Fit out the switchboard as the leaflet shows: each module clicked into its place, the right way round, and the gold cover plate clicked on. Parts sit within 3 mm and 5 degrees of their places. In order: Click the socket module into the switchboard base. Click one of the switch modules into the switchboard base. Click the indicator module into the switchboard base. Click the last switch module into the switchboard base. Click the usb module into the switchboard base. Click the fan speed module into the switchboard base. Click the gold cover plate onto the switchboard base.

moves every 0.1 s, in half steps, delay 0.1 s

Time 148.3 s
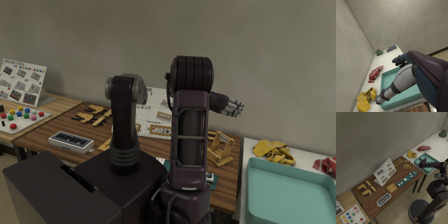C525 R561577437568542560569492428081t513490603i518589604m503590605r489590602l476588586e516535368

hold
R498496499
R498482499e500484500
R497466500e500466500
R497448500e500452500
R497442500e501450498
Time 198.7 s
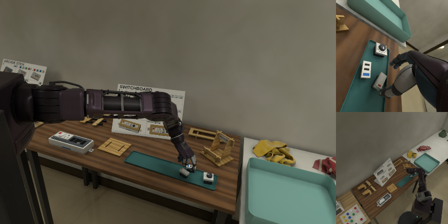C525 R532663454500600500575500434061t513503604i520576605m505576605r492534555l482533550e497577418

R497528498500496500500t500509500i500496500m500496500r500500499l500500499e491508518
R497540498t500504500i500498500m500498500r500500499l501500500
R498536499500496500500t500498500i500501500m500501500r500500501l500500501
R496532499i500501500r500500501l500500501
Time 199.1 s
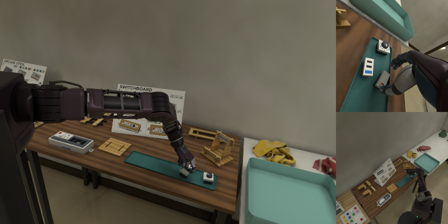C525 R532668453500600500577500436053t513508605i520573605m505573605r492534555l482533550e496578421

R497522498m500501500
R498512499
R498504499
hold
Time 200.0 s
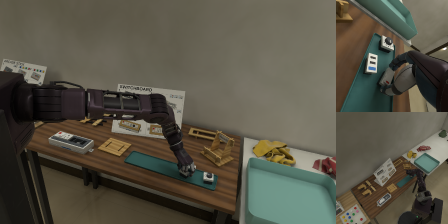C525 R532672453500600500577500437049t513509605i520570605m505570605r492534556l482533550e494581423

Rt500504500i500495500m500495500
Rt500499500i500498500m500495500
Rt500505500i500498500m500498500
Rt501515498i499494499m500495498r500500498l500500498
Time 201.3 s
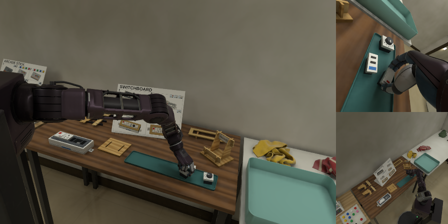C525 R532673453500600500577500437039t513513605i520564605m505564605r492534551l482533545e494581424

hold
R497484498r500501498l500501499
R496466499
R492438507501494498500
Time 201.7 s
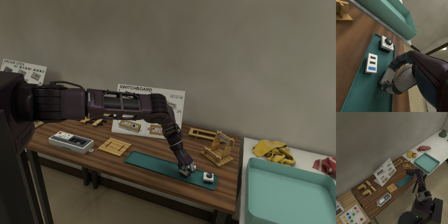C525 R532671453500600500577500437039t513513605i520564605m505564605r492534548l482534544e494581423

R485422516501484498500
R462428539500462500500
R438446561500442500500r499501499l500501499
R412468574500430500500
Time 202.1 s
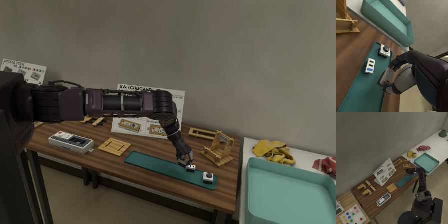C525 R528659458500600500586500449039t513513605i520564605m505564605r492534548l482534543e498575416

R398480570500428500500
R387488561500430500500
R380492556500432500500
R377496554500434500500e487498536
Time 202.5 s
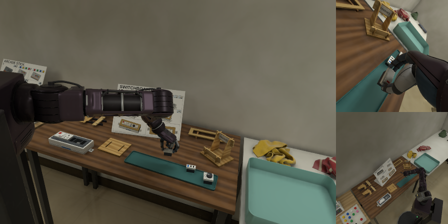C525 R509655471500600500600500493039t513513605i520564605m505564605r491535547l482535542e498573417

R375500553499436502500
R372498550500436500500
R369500545500438500500
R364500541500440500500
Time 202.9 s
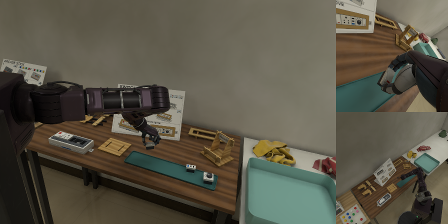C525 R486655480501600500594500534039t512513605i520564605m505564605r491535547l482535542e495573424

R364500539499442502500
R361498536500446503500e459502562
R360498533500448503500
R358498529500450500500
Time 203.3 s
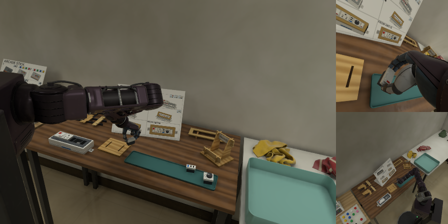C525 R460655488500600500575500566039t512513605i520564605m505564605r491535547l482535542e489575434

R358500524500452500500
R353500523500452500500e429508569
R354500521500456500500e423506567
R354498518500460500500e414506565
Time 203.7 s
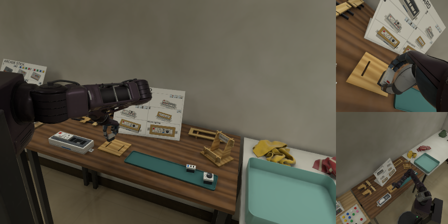C525 R433655493501600499550500586039t512513605i520564605m505564605r491535547l482535542e477577447

R357498515500464503500e413508557
R367500508500474503500e411510550
R385504502500486500500e406500546
R421512497500496500500e424502532
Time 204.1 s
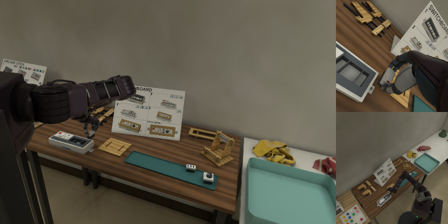C525 R408655495500600499532501595039t512513605i520564605m505564605r491535547l482535542e460578459

R454516497
R482514497
hold
hold
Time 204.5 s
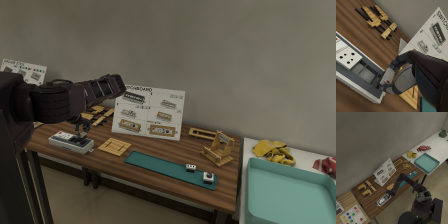C525 R399658495500600499531501595039t512513605i520564605m505564605r491535547l482535542e450579463

hold
hold
R497506498
R497516498502500501500
R497522498
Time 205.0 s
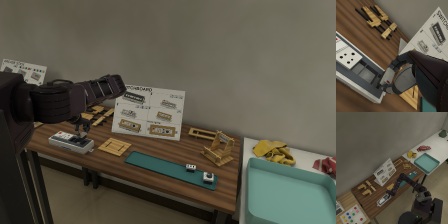C525 R399658495500600499531501595039t512513605i520564605m505564605r491535547l482535542e450579463

R500520497
R498516499
R498512499
R497512498
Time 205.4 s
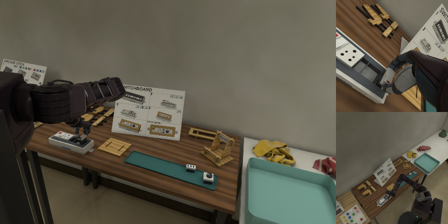C525 R399662495500600500531500595039t512513605i520564605m505564605r491535547l482535542e449582463

R498510496
hold
R498502499
hold
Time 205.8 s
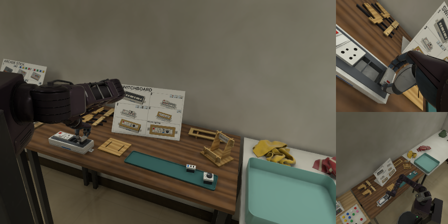C525 R399664495500600500531500595039t512513605i520564605m505564605r491535547l482535542e449584463

hold
hold
R500506497
R500514497
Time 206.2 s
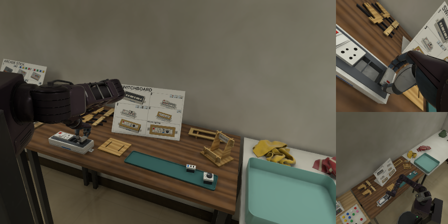C525 R399664495500600500531500595039t512513605i520564605m505564605r491535547l482535542e448584463

R498522499
R497522498
R498524499
R498522499e493510499
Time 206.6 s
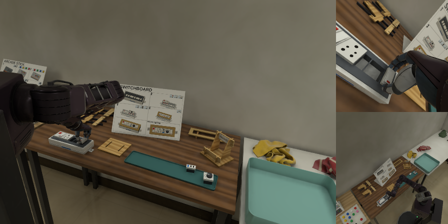C525 R399667495500600500531500595039t512513605i520564605m505564605r491535547l482535542e448586462

R500524497e493510499
R500522497e493510499
R500520497
hold
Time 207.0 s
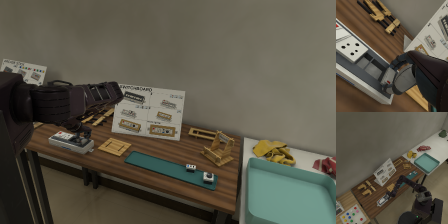C525 R399669495499600501531500595039t511512604i520564605m505564605r491535547l482535542e447587462

hold
R500508497t501513498i499494499m500494499
R500500497t500499500i500499500m500499500
R500496497t500498500i500502500m500502500
R498494496t500496500i500504500m500504500
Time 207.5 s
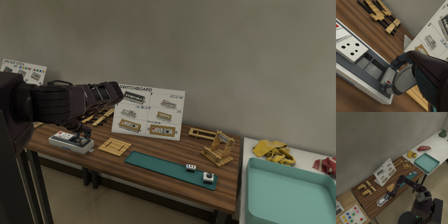C525 R399669495499600500531500595041t512511604i520564605m505565605r491535547l482535542e447587462

R498492496t500492500i500510500m500510500r500500501l500500501
R497490498t501493500i500509500m500509500r500499505l500498504
R498480499t501496500i500505500m500505500r500499504l500499503
R504468498500502500500t501500500l501499505
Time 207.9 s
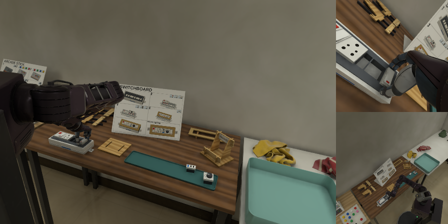C525 R399668495500600500531500595057t512504604i520573605m505573605r491535549l481534544e448586462

R526456492500508500500r500500502e531470496
R558454484500518500500l501499503e549462490
R597464476500528500500r500500502
R625480470500536500500t500498500i500502500m500502500r500500502l500500501
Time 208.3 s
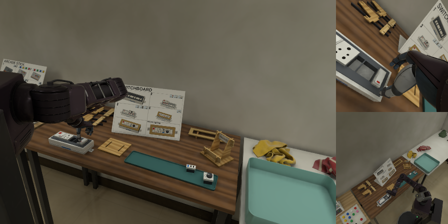C525 R404661494499600500536500593058t513504604i520574605m505575605r491534552l482533549e453581462

R641492465498540499500l500500501
R642498464498542499500t500499500r500500502e595488440
R642498464500542497500e589486435
R641498465501542498500e582484430
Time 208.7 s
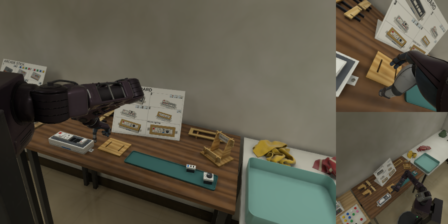C525 R429658488499600500557501582062t513502604i520576605m505576605r491534554l482533550e471578452

R644500465501542498500e580484423
R643500466500542500500
R644500465498542499500
R641498465498542499500
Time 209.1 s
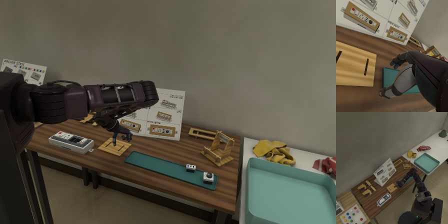C525 R453658483499600501575500566062t513502604i520576605m505576605r491534555l482533550e486575438

R642498464500542497500
R641498465501542498500e538488428
R641500465501540498500
R643500466500542500500
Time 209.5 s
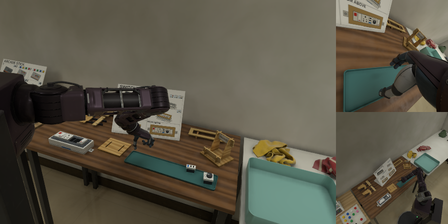C525 R483658476500600500592500540062t513502604i520576605m505576605r491534555l482533550e495574423

R641500468498542499500
R641498468498542499500
R643500466500540497500
R640502467501540498500
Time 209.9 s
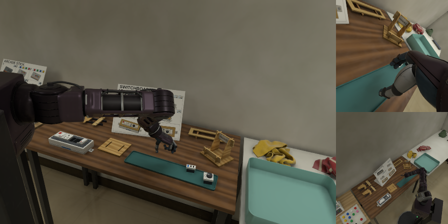C525 R511659470499600500599501514062t513502604i520576605m505576605r491534555l482533550e499573414

R627504470501536498500
R605508475501532498500
R571516484500522497500
R540520491500512497500
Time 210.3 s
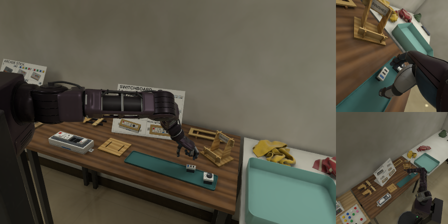C525 R535660464499600500599501490062t513502604i520576605m505576605r491534555l482533550e499574413

R515516497
hold
hold
R497498500500500500500
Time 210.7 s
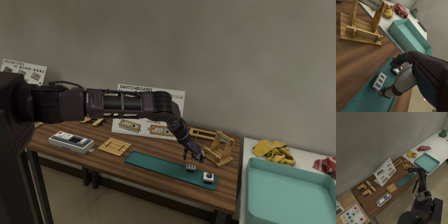C525 R541663463500600500599500484062t513502604i520576605m505576605r491534555l482533550e498576417

hold
R497498500
R496506499t500504500i500498500m500498500
R497520498t500510500i500495500m500496500r500500499l500500499
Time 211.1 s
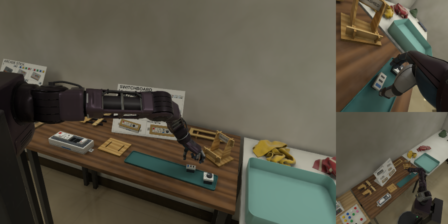C525 R541663463500600500599500484062t513502604i520576605m505576605r491534555l482533550e498576417

R497534498t500504500i500497500m500498500r501500500l501500500
R497540498t500498500i500501500r500500501
R497536500t500495500i500502500m500501500r500500501
R497528500
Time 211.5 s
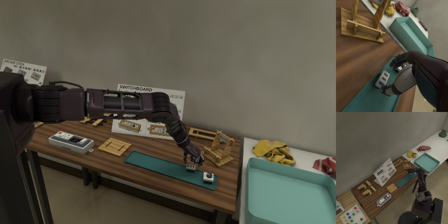C525 R541668463500600500599500484054t513507604i520573605m505574605r492534555l483533550e496579420

R497518500
R496508499
hold
hold
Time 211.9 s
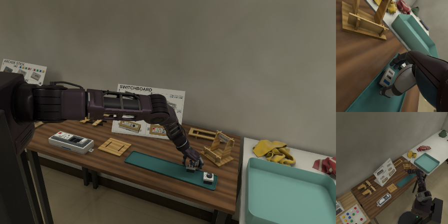C525 R541672463500600500599500484058t513504604i520574605m505574605r492534556l483533550e494581423

R498498499t500505500i500494500m500495500
hold
R498500499t500505500i500495500m500495500
Rt500504500i500495500m500495500
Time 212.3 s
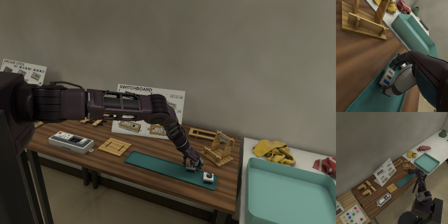C525 R541673463500600500599500484049t513508605i520569605m505570605r492534556l483533550e494581423

Rt500504500i500495500m500495500
Rt500504500i500495500m500495500
Rt500499500i500501500m500495500
Rt500505500i500498500m500498500
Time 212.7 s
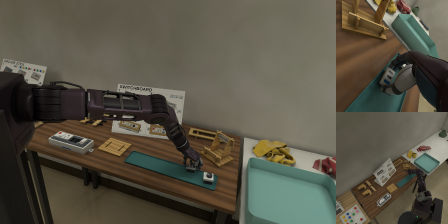C525 R541673463500600500599500484043t513510605i520565605m505565605r492534556l483533550e494582423

Rt501515498i499494499m500495498r500500498l500500498
Rt502525495i499489498m500491497
Rt502525495i499488498m500490497r500500497l500500498
Rt501525494i499487498m500488497l500500498
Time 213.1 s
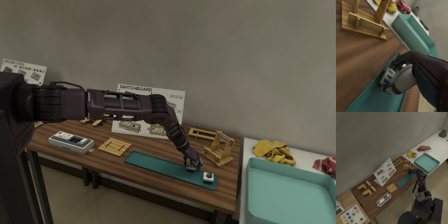C525 R541673463500600500599500484040t513512604i520565605m505565605r492534554l483533548e494582423

Rr500500498
Rr500500498l501500498
Ri499486497r500500498
hold
Rt502524494r500500498l500500498
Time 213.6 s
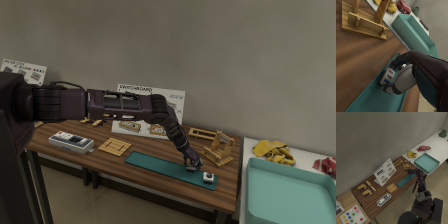C525 R541673463500600500599500484039t512513604i520565605m505565605r492534551l483533546e494582423

hold
hold
Ri499487498r500501498l500501499
hold
R496498499
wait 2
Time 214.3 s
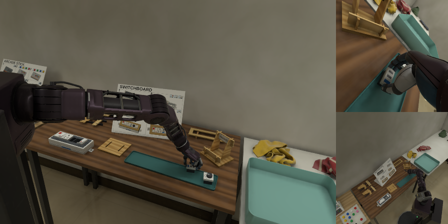C525 R541673463500600500599500484039t512513604i520564605m505565605r492534548l482534543e494582423

R497498500
Rt503525494r499501499l500501499
hold
R498490499
R497476498
R493454499
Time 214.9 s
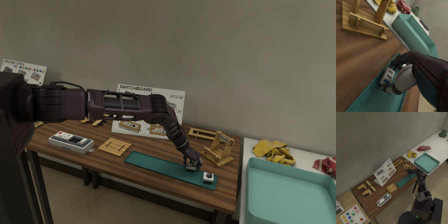C525 R541672463500600500599500484039t513513604i520564605m505565605r491535547l482535543e494581423

R482432501500496500500
R453426509500488500500
R411438520500476500500
R379458532500468500500
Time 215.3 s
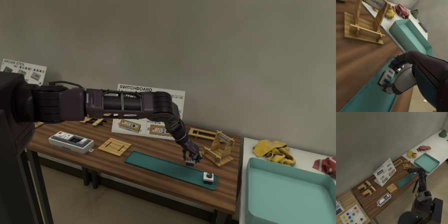C525 R538662464500600500599500487039t513513604i520564605m505565605r491535547l482535543e498575415

R363472540500462500500
R359482545500458500500
R360490546499456502500
R363496546499454502500
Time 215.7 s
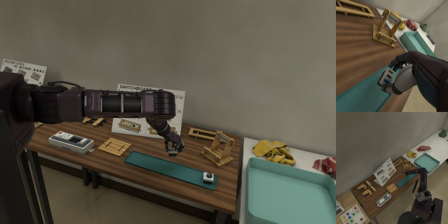C525 R514655470501600500599499510039t513513604i520564605m505565605r491535547l482535543e500573412

R362498547499454502500
R363498546500454500500e478508554
R360498546500454500500e472508562
R362500544500454500500e467508565
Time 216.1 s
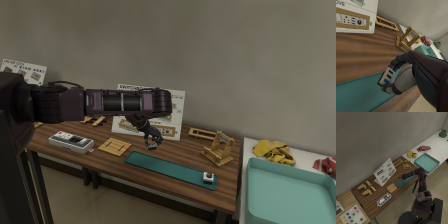C525 R492655478500600500594500535039t513513604i520564605m505565605r491535547l482535543e496575421

R361500542499454502500e463506567
R361500539500454503500e456506570
R361498536502456501500
R361498536500458500500
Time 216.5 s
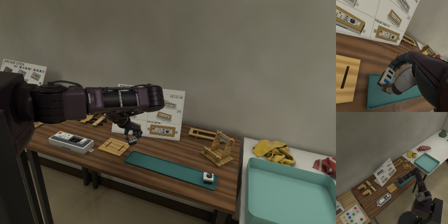C525 R463655487500600500576500565039t513513604i520564605m505565605r491535547l482535543e489576434

R360500533500458500500
R359500532500458500500e429510569
R358500529500460500500e424510565
R355498530502462501500e413502567
